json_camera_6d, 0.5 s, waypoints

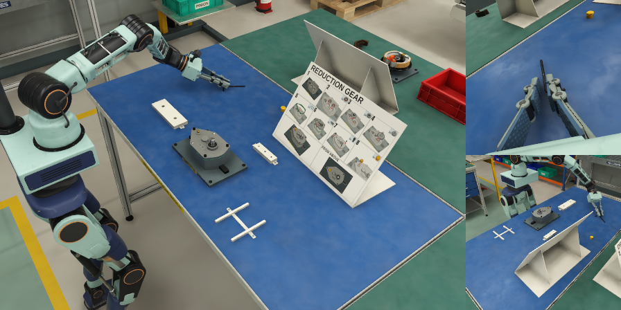R -36 -304 1880, 87 36 34, 2 66 -75, 12. Base. Camera 1057, -1 -74 -67
{"arm": {"position": [-0.036, -0.304, 1.880], "rotation": [0.493, -0.657, -0.570, 0.020, 0.664, -0.748], "gripper": 0.012}, "base": [0.000, 0.000, 0.000]}

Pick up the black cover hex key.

{"arm": {"position": [-0.035, -0.304, 1.880], "rotation": [0.497, -0.657, -0.567, 0.019, 0.661, -0.750], "gripper": 0.000}, "base": [0.000, 0.000, -0.001]}
